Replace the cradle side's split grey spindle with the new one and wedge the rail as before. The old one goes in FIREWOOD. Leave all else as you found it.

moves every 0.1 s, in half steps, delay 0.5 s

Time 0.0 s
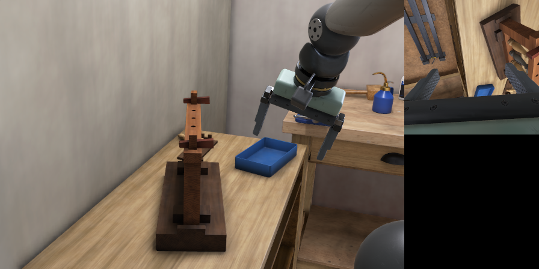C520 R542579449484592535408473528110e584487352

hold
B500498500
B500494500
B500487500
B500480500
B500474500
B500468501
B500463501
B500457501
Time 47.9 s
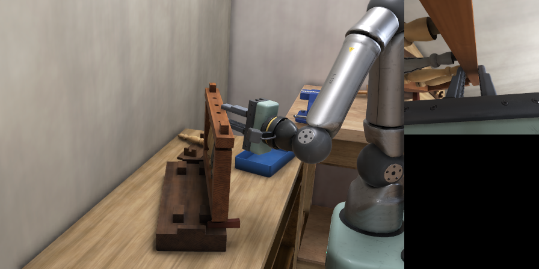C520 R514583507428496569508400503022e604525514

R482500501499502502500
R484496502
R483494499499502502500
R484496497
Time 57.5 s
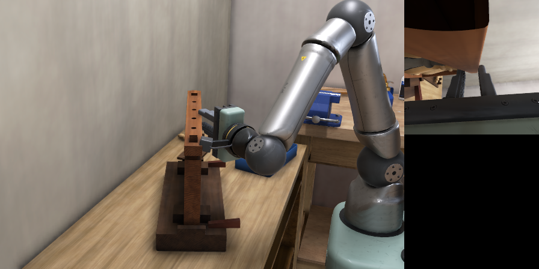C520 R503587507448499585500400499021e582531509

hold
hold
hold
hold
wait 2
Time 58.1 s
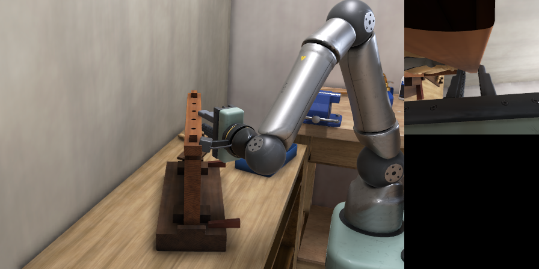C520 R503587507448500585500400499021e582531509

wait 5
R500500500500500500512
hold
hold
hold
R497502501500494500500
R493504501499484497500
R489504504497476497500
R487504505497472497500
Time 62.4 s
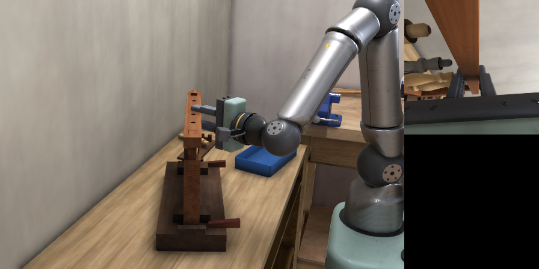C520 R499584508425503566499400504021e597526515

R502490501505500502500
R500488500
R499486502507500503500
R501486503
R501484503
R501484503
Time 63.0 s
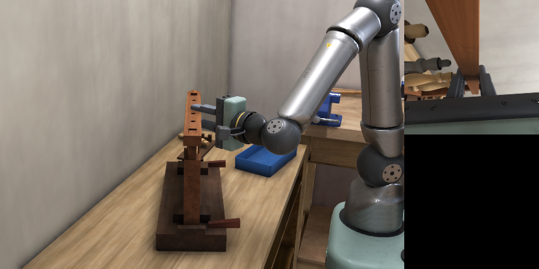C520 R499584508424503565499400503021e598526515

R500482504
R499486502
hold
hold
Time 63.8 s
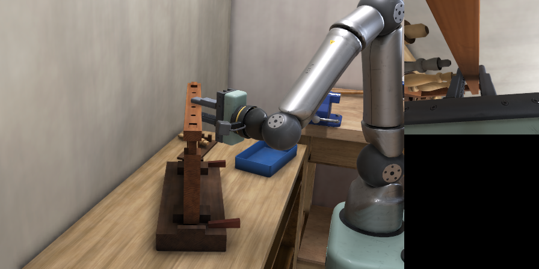C520 R499580508424500565500400500021e600526515

R500500500497500503500
R502502501
R502506501
R500508500
R500510500
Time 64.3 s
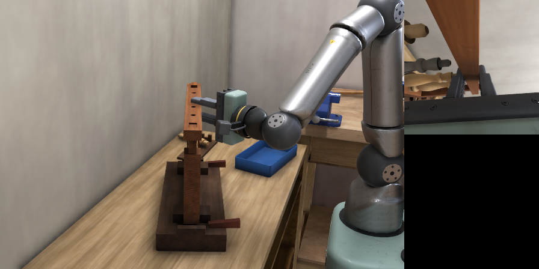C520 R499580508424501565500400501021e600526515

R500512500
R501512503497500501500
R501514503498500499500
R498514504499502497500
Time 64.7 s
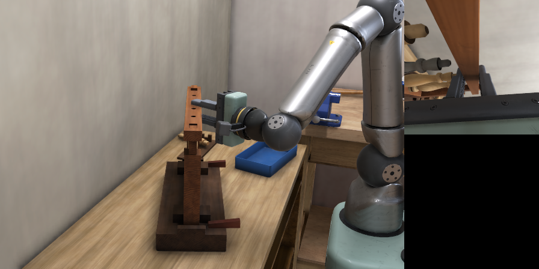C520 R499581508424501565500400501021e598526515

R498512504
R500514504501502498500
hold
hold
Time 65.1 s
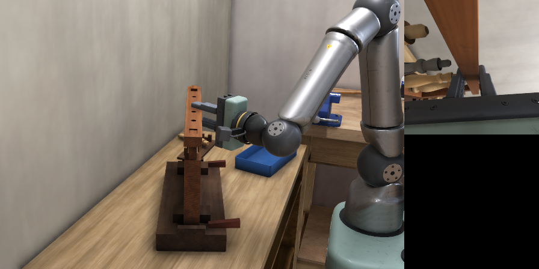C520 R499583507424498565502400499021e596526514

R499510502
R499504502501500498500
R499498502
R500492500
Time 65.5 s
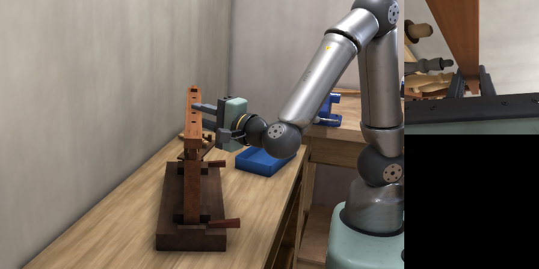C520 R499583507424498565502400499021e596526514

R502492496
R501490492
R500492491
R501494494
R501498498
R501502503499500502500
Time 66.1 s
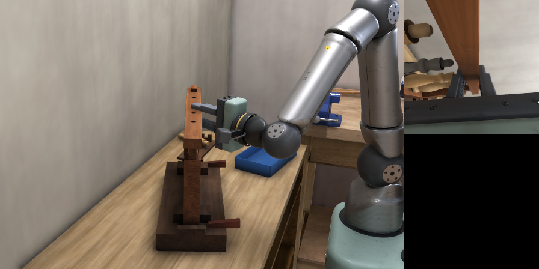C520 R499583507424499565501400499021e597526514

R499504506497500501500
R501504507497500501500
R501502507497500501500
R502502505
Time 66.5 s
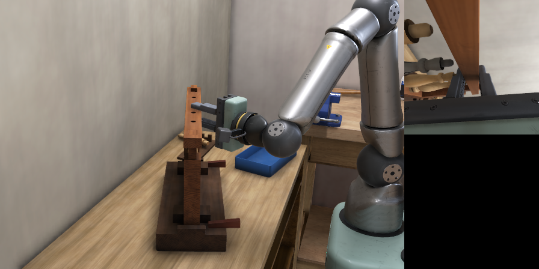C520 R499582506424499565501400499021e596526514

R501500503
hold
hold
R500500500
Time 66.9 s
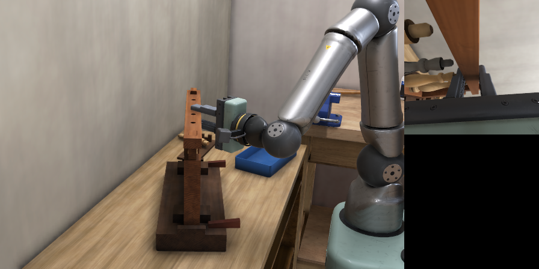C520 R499584507424501565501400502021e596526514

R500504500
hold
R499506502504500500500
R499506502505500498500
R500506500505500498500
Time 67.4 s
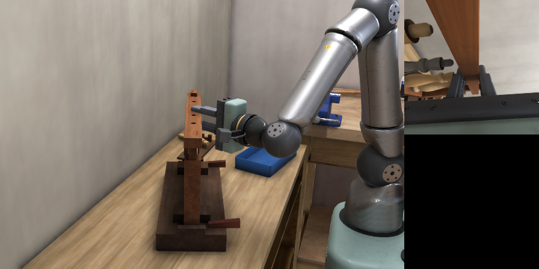C520 R499585508424502565500400503021e596526514

R500506500504500500500
R499506502504500500500
R499504502504500500500
hold
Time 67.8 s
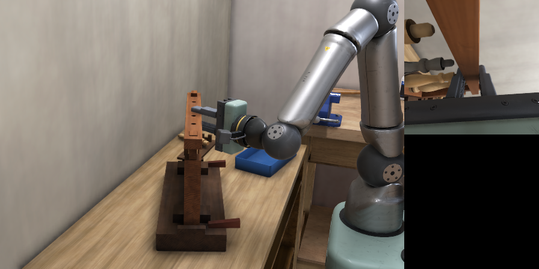C520 R499585508424500565501400502021e595526514

hold
hold
R499494502
R499490502
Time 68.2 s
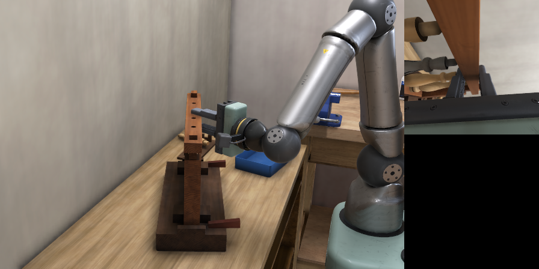C520 R499586508424500565501400501021e594527514

R500486500
R500482500
R500482500
R500484500
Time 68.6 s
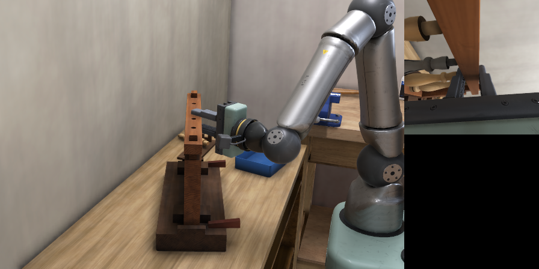C520 R499586508424499565501400500021e594527514

R501490498
R501494498497500503500
hold
hold
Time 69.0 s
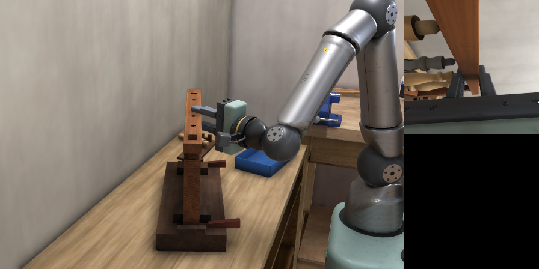C520 R499584508424498565500400498021e596526514

R501498498499500502500
R501502498501500503500
R501504498
R500504500
R499504502497500501500
R499506502496500500500
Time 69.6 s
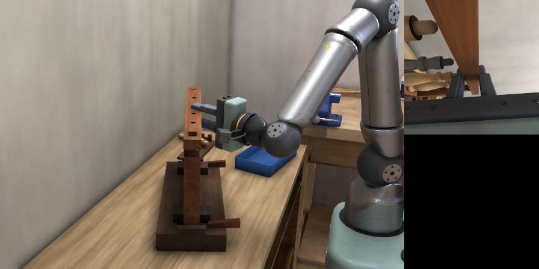C520 R499583508424499565500400498021e596526514

R501508503494500499500
R499508502494500499500
hold
hold
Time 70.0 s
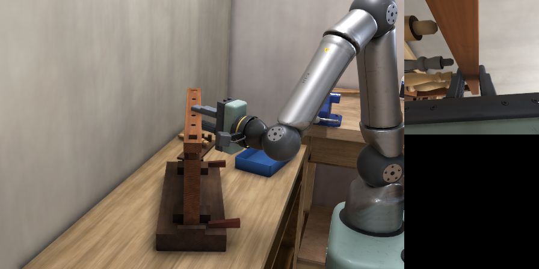C520 R499584507424497565501400497021e595527514

hold
R506498501498500504500
R513494501497500507500
R513492501497500507500
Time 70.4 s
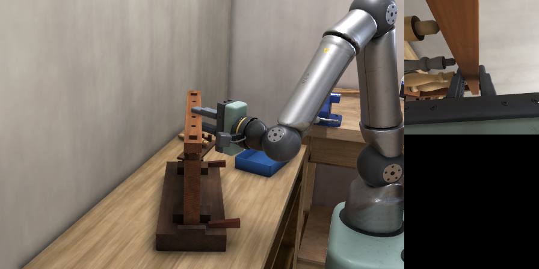C520 R499586508424499565501400500021e595527514

R511488500497500507500
R506486501
R504486500
R502486501
R503486499
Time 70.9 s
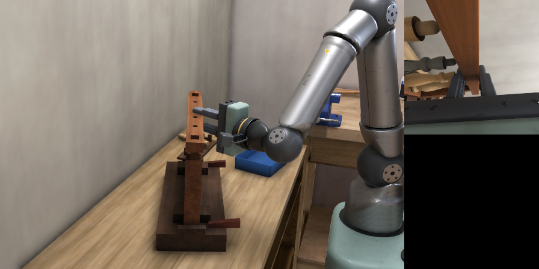C520 R500585508424498565504400501021e596526514

hold
hold
hold
R502494501506502501500
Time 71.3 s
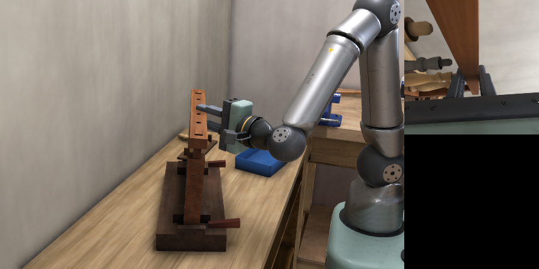C520 R501583508424496565506400500021e598526514

R502492501508500501500
R502488501
R502484501
R502480501
R501484503
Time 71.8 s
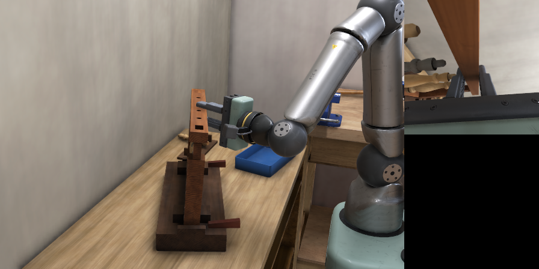C520 R501582508424498564506400503021e600526515

R501488503
R501490503
hold
hold
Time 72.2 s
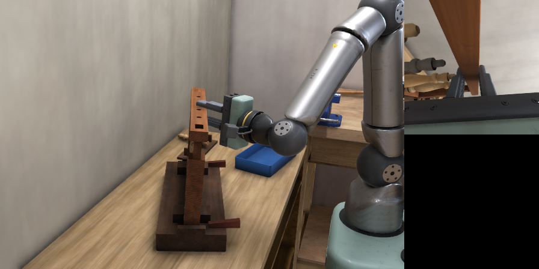C520 R502581507423497564506400502021e601525515

R501498503
R501502503508500501500
R500506504
R500506504
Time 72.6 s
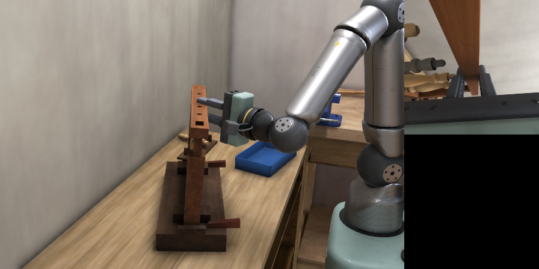C520 R502580507423497564506400503021e601525515

R500504504
R499504502508500501500
hold
hold
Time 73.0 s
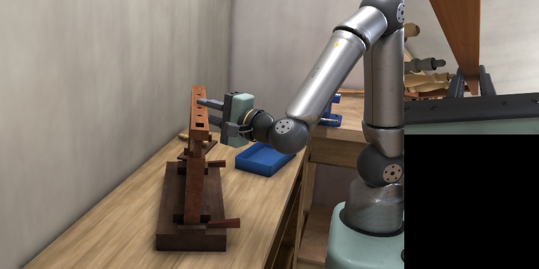C520 R502581507423497564506400502021e600525515

hold
R502496501506500501500
R502496501508500501500
R502492501
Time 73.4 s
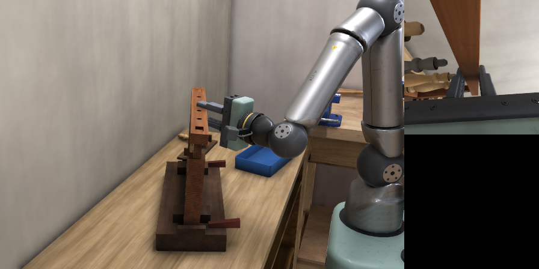C520 R501582508423496564506400501021e599526515

R502490501
R502486501
R502486501
hold
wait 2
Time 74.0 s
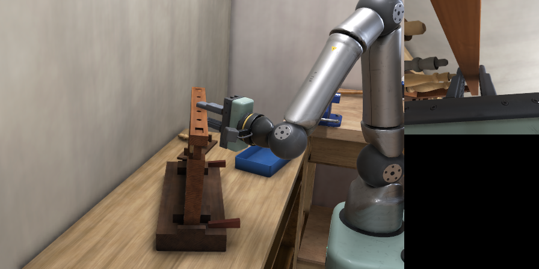C520 R502582508423496564506400500021e599526515

R501498503
R501502503505502502500
R501506503504502502500
R500506500
hold
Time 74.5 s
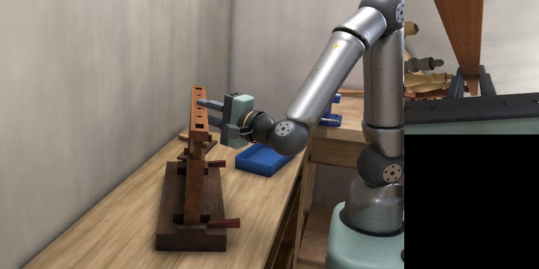C520 R502581508423496563506400500022e600525515

R501500498503502499500
hold
hold
R502496501
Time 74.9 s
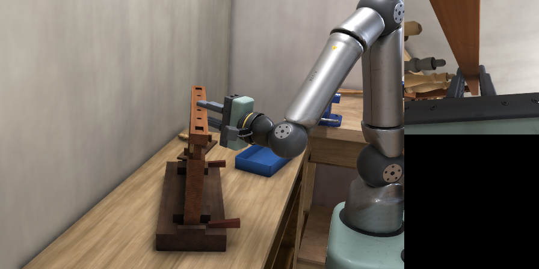C520 R501582508423495564507400500021e599526515

R502492501
R502488501
R502488501
R502486501
R502486501
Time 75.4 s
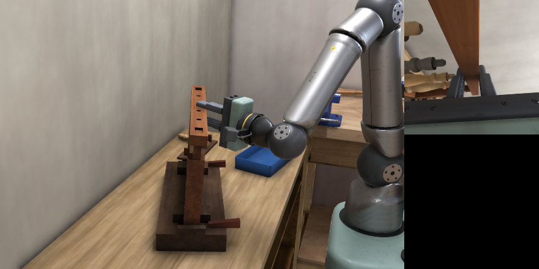C520 R501582508423495564506400499021e599526515

hold
hold
hold
R498500499494500499500
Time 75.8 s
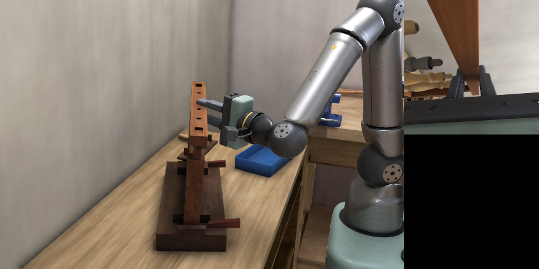C520 R502580508424494564505400496021e600526515

R494504499
R491506500493500497500
R491506500493500497500
R492504503493500497500
R492504503493500495500
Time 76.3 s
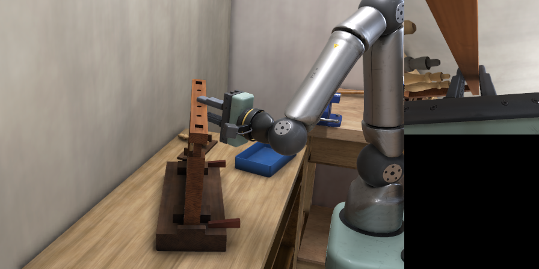C520 R502579508424494564505400497021e600525515

hold
hold
R501498498
R500498496
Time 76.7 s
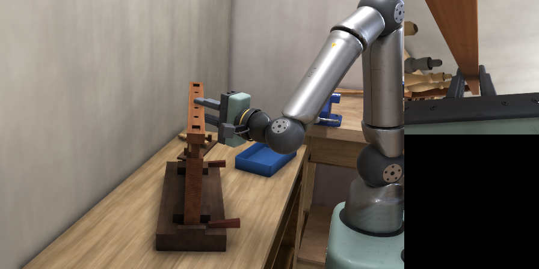C520 R500580508424497564503400499021e599526515

hold
R499496497495500502500
R502496501
R500496504
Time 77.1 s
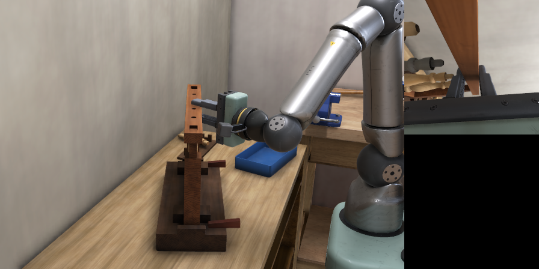C520 R499581508424500565500400500021e599526515

R500496504
hold
R501498498496500500500
R502496496
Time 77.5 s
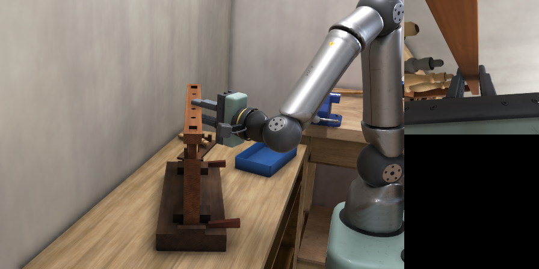C520 R499581508424499565501400500021e599526515

R500496496493500501500
R500496496493500501500
R501496498
hold
hold
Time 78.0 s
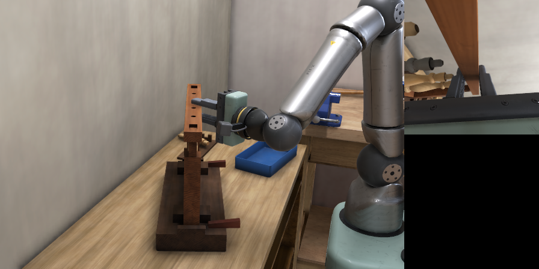C520 R499580508424500565500400501021e600525515

R502498501
R503498503
R502498505
R500498504
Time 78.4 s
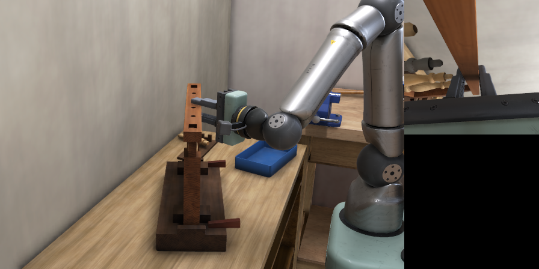C520 R499580508424501565500400501021e600525515

hold
hold
hold
hold
R500498500
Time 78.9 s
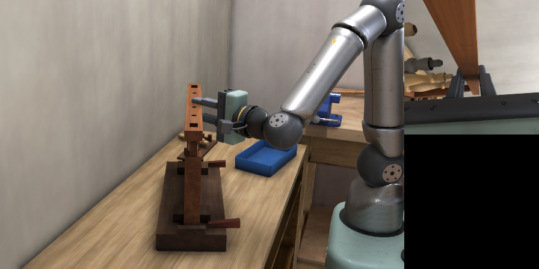C520 R499580509424501564500400502021e601525515

R501498498
hold
R500498496
hold
hold
R501498498
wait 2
R503500499
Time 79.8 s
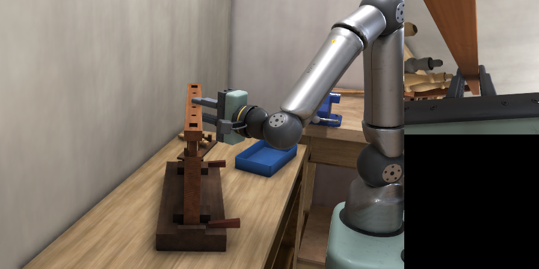C520 R499580508424501565500400501021e600525515

R503504497497500503500
R505506498496500505500
R507506499496500505500
R511504500498500505500
R509506500498500504500
R508504501497500503500
R506504501
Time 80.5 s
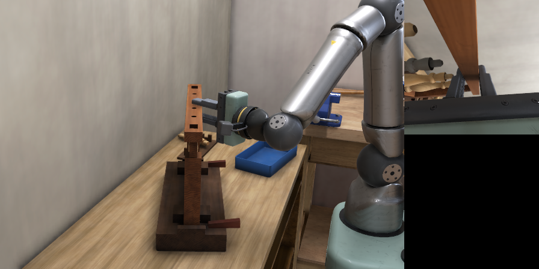C520 R499581508424500565501400501021e599526515

hold
hold
hold
R502500501
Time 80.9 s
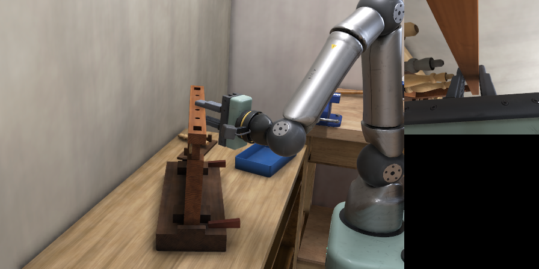C520 R501581508424496564505400501021e599526515

R502496501
R502492501
R502490501
R502488501
R502488501
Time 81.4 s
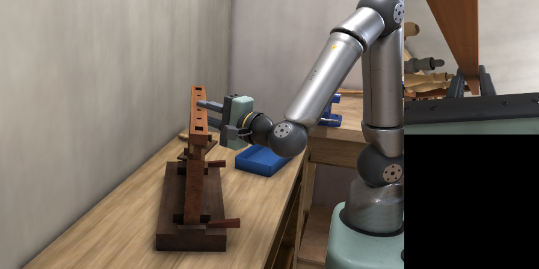C520 R502581508424496564506400501021e599526515

R502488501
R502488501
hold
hold
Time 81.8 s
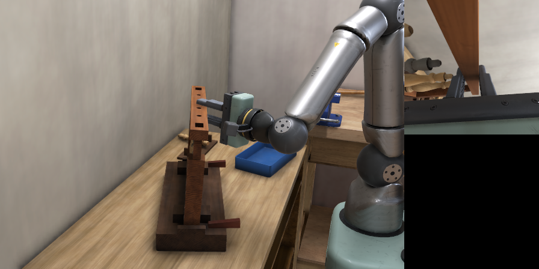C520 R502580508424499564505400504021e602525515

R502492501
hold
hold
R502494501510502502500
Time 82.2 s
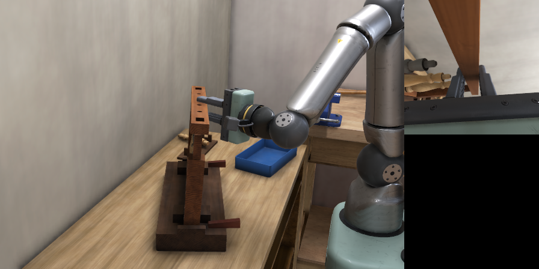C520 R502579508423500564505400506021e603525516

R500498500
R500500500512502503500
R500502500
R502502501509500500500
R502500501511500500500
R501498503511502500500
hold
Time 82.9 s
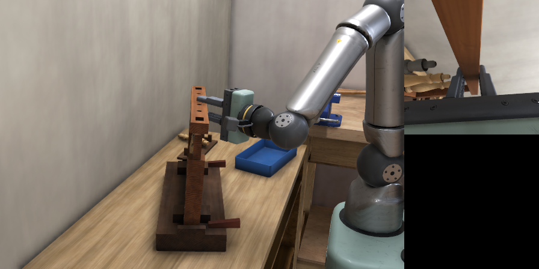C520 R502579508424498565505400504022e602525515

hold
R502492501
R502488501
R502486501
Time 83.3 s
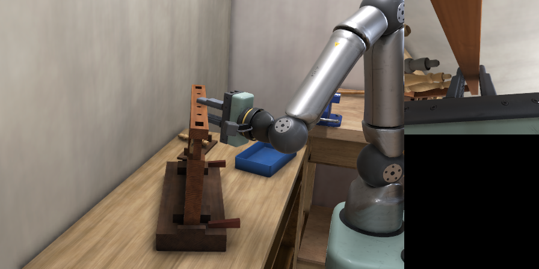C520 R502580508424496565505400500021e600525515

R502486501
R502484501
R502484501
R500490500502500501500
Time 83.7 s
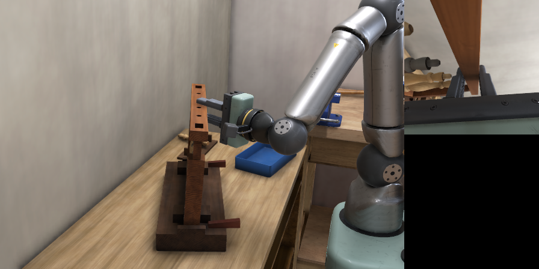C520 R502580508424497565505400500021e601525515

R500492500
hold
hold
hold
